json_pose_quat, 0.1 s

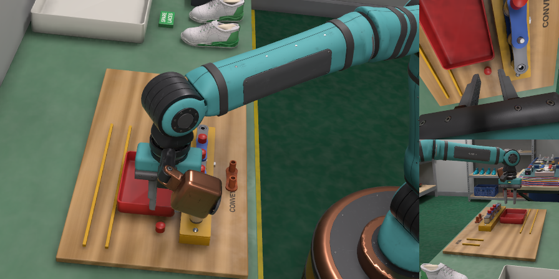R 802 90 77, -1 0 -100, -92 39 0, 34. Camera 1132 930 972, -33 -70 -63, -93 35 10
{"arm": {"position": [0.802, 0.090, 0.077], "rotation": [0.003, 0.553, -0.833, -0.001], "gripper": 0.034}}

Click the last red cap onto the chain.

{"arm": {"position": [0.810, 0.096, 0.050], "rotation": [0.000, 0.553, -0.833, -0.001]}}
